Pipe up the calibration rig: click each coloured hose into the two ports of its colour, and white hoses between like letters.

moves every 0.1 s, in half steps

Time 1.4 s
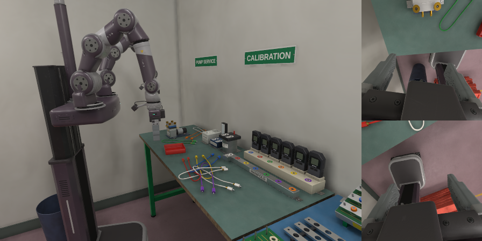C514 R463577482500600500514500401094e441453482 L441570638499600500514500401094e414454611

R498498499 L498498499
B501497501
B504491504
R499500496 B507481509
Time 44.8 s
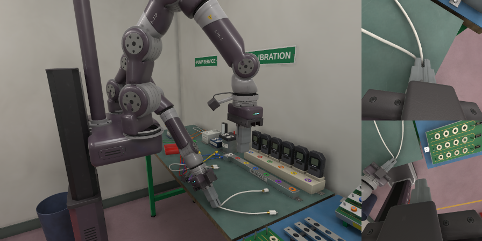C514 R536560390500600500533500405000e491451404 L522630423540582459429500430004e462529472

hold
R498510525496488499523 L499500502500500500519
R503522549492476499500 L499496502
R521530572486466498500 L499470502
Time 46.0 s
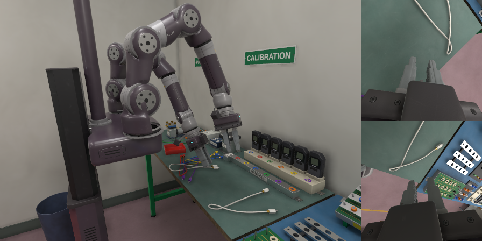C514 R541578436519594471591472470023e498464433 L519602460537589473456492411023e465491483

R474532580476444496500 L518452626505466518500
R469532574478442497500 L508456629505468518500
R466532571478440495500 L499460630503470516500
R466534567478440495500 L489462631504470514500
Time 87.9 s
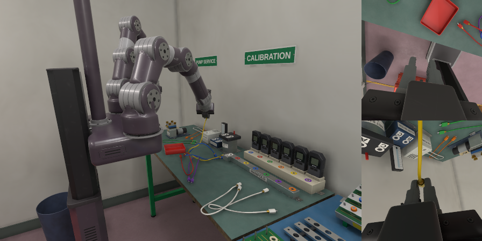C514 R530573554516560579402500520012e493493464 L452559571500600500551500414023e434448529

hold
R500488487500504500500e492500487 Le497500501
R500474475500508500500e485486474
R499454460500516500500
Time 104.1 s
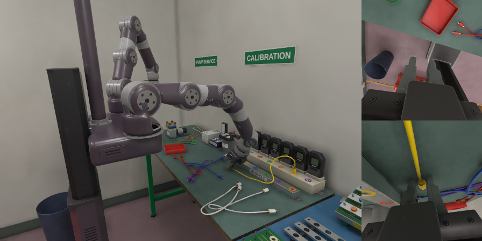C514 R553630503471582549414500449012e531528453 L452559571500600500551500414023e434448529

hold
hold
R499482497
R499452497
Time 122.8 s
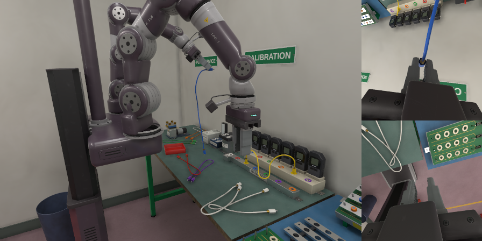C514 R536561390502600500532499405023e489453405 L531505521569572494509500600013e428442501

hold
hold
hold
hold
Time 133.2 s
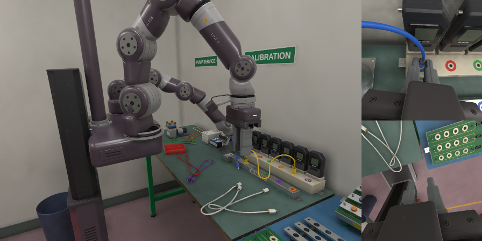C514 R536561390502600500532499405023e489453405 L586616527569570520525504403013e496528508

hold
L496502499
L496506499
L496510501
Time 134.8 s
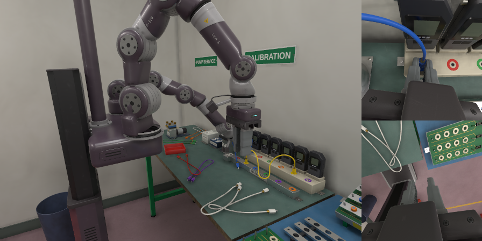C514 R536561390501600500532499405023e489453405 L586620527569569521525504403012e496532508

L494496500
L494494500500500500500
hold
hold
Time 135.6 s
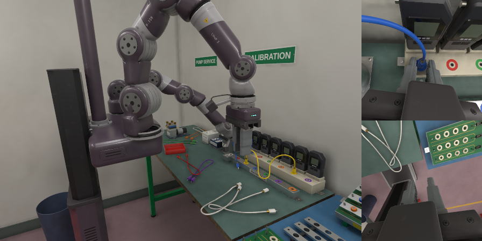C514 R535561390502600500532499405023e488453405 L586618527570569521525503403021e496531508

L507478504499500491500
L511476506497500489500
L511478506497500489500
L505484504499500491500
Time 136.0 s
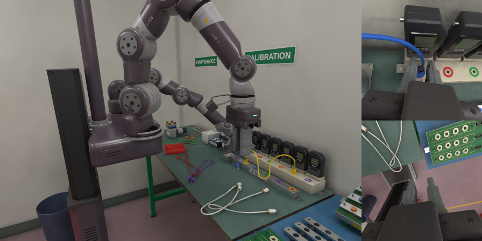C514 R536561390502600500532499405023e489453405 L589614528575563520526500403021e492533508

hold
L498498499
hold
hold
hold
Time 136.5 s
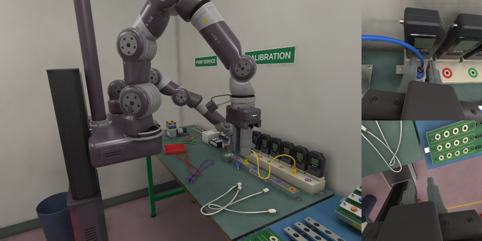C514 R536561390502600500532499405023e489453405 L589614527575563520526500403021e492534508

hold
L496498501
hold
L496498501
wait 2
L497498501500502500479
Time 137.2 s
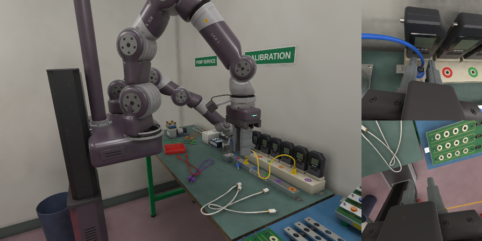C514 R536561390502600500532499405023e489453405 L589614527575563520526500403021e491534508

hold
L497498501500500500500
hold
L496498499501500498500
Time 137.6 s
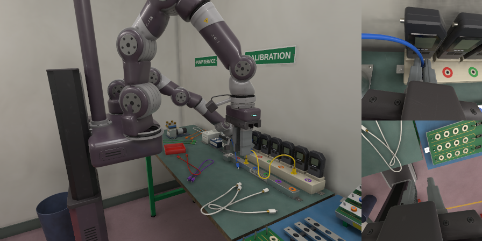C514 R536561390502600500532499405023e489453405 L589614528575563520525500403007e491534508

L494500498501500490500
L492502499503500484500
L490506499
L491514501
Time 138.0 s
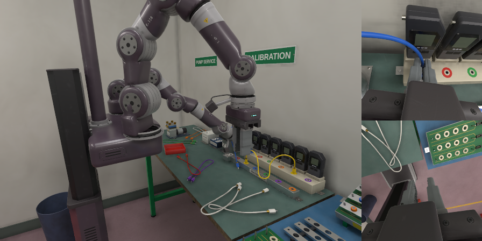C514 R535561390502600500532499405023e489453405 L588614527580556521525500403007e486541507

L491522501499500504500
L489528501498500508500
L489538501497500510500
L487544500
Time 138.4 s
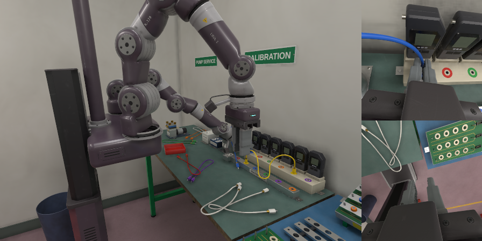C514 R535561390502600500532499405023e489453405 L588614527580556521525500403007e486542507

L485546499496502511500
L485550499
hold
L505504504500500500500
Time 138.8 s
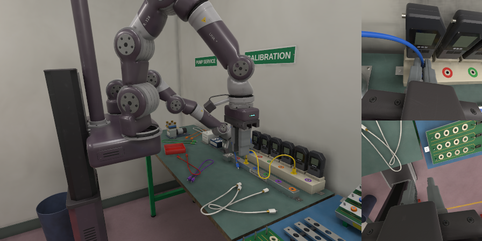C514 R535561390502600500532499405023e489453405 L588614527581555521525500403007e486544507

hold
hold
hold
hold
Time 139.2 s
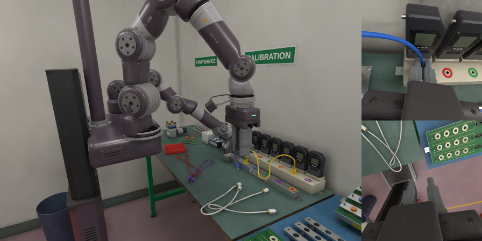C514 R535561390502600500532499405023e489453405 L588614527581555521525500403007e485543507

R501500503
L501502503
L499502502
L499500502
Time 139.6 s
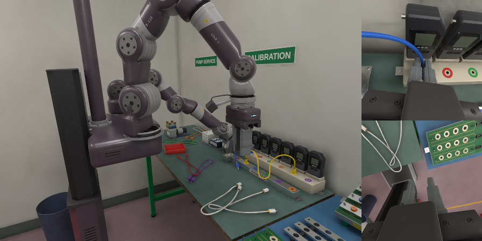C514 R536561390502600500532499405023e489453405 L588614527581555521525500403007e485543507

L497498501
L497498501500500500514
L497496501
hold
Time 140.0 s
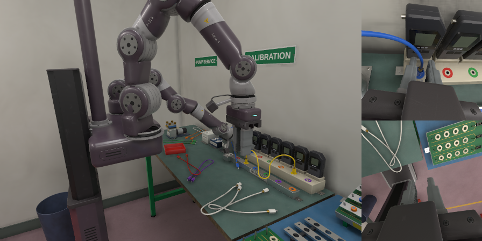C514 R536561390502600500532499405023e489453405 L589614527580556521525500403021e485543507

L497496501499500504500
L499500502498500508500
hold
hold
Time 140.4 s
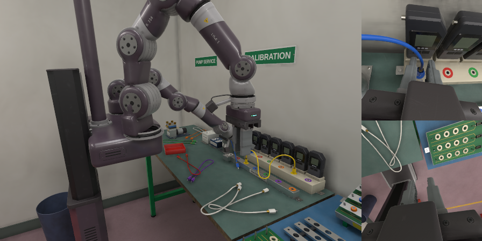C514 R536561390502600500532499405023e489453405 L589615527579559520525500403021e487540508

hold
hold
L497498501500500500503
hold
L488490498
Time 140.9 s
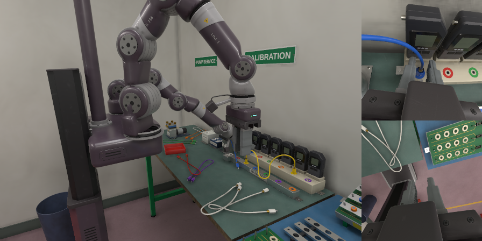C514 R536561390502600500532499405023e489453405 L589615528578559520525500403024e487540508

Re502502501 L471470493e483460494
Re500504500 L455450489491498503500e470434496
Re500504500 L444436484471494512500e461422502
L440440483455490517500
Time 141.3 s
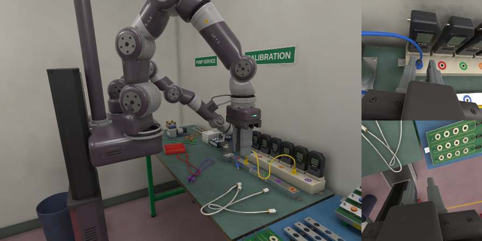C514 R536561390501600500532499405023e488454405 L580606525576563516527492404024e481528507

L440456478445488520500
L439484476440488522500
L437504473438488522500
L438522471438488522500
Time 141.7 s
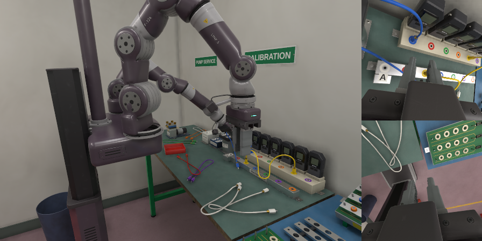C514 R536561390501600500532499405023e488454405 L568601520565576493540459418024e474517511

L438532471438488522500
L444542471440488522500
Re500502500 L450554467440488522500e528512537
L462558469450490517500
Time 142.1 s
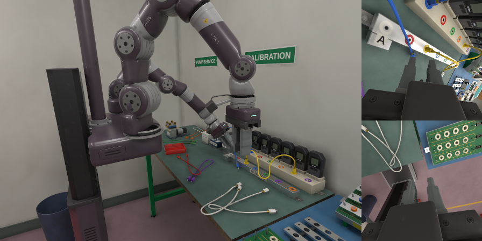C514 R535561390502600500532499405023e488454405 L556610513554576465555436447024e476520517

L482552477470494509500
L494540485486498504500
L496518492
hold
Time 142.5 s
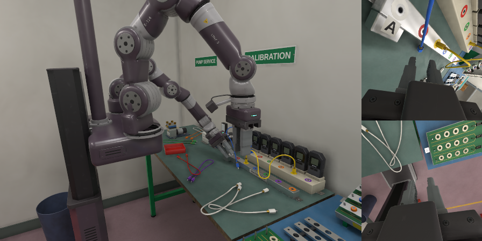C514 R536561390502600500532499405023e488454405 L554619509552573455560432458024e478526519

L497498501
hold
hold
hold
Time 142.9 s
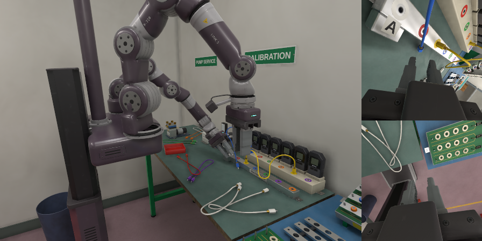C514 R536561390502600500532499405023e488454405 L554619509552573455560432458024e478526519

L504510495500502494500
L508522488501506490500e507530498
Re498504499 L511528487500506487500e509536499
Re502500501 L513528487500506487500e509536499
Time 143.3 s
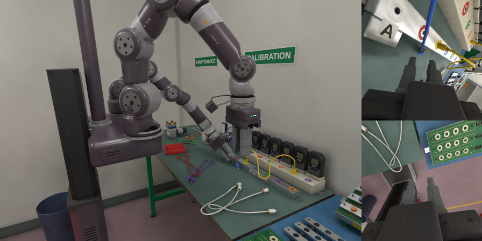C514 R536561390502600500532499405023e488454405 L556623507555570454554428456024e479532519

Re508494496 L520528485501504492500e516534497
L524526485
L519520487
L511514493
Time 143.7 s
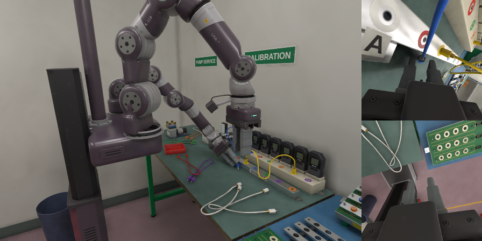C514 R536561390502600500532499405023e489453405 L561629504556568453551427455024e483539518

L505506497
L503502499
hold
hold
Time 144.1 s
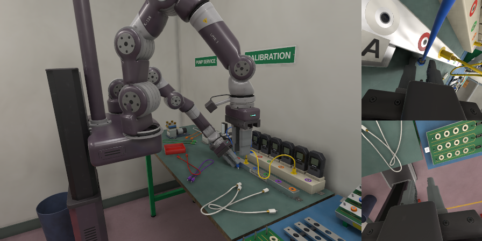C514 R535561390502600500532499405023e489453405 L561630504556568453551427455024e483540517

hold
L503500499501500498476
hold
hold
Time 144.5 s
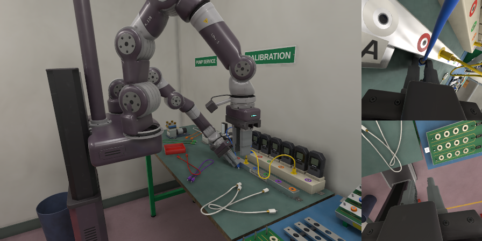C514 R536561390502600500532499405023e489453405 L562630504556568453551427455013e483540517

hold
L496482499
L496454499
L497422497509504499500
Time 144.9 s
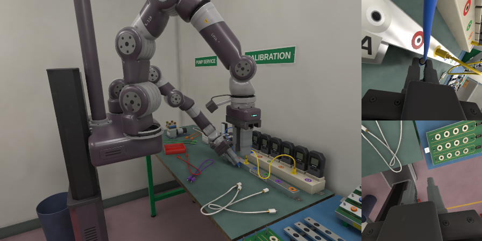C514 R536561390502600500532499405023e489453405 L562625504557568453550426455012e483536517

L496398488527510496500
L496388473540516492500
L495394458549520491500
L498408449554524490500
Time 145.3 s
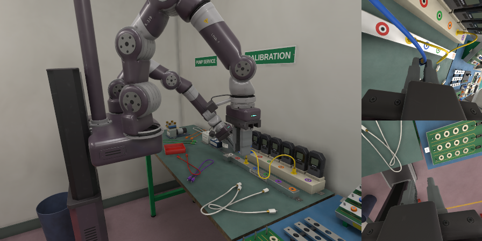C514 R536561390501600500532499405023e489453405 L562604499557575467541439432012e480512509

L504416444556526489500
L521448448556524489500
L548500457556524489500
L562550470554524488500
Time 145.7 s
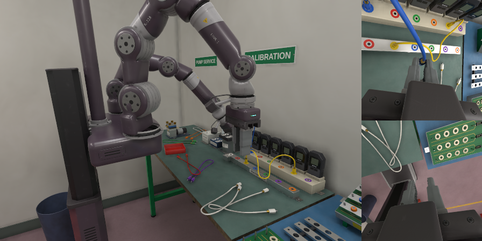C514 R535561390502600500532499405023e489453405 L567594488559580489522471407012e483500496

L566580486552522488500
L552582496540516488500
L534568500523508493500
L516540501510504495500
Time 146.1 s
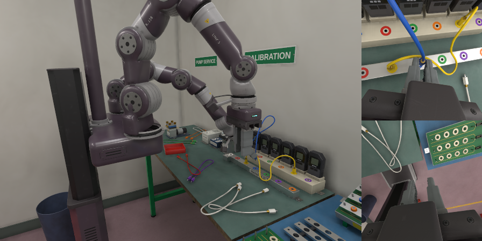C514 R536561390502600500532499405023e488453405 L579611486563577504509498400012e495514489

L504518501
hold
hold
hold
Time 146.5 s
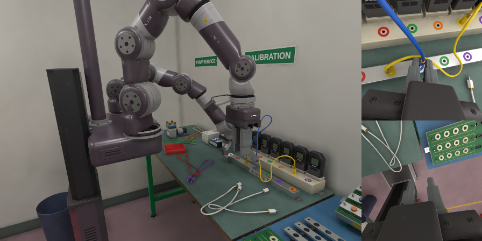C514 R536561390502600500532499405023e488453405 L579614486564577505508500400012e495518489

hold
hold
L496500501
L496506501499500502500
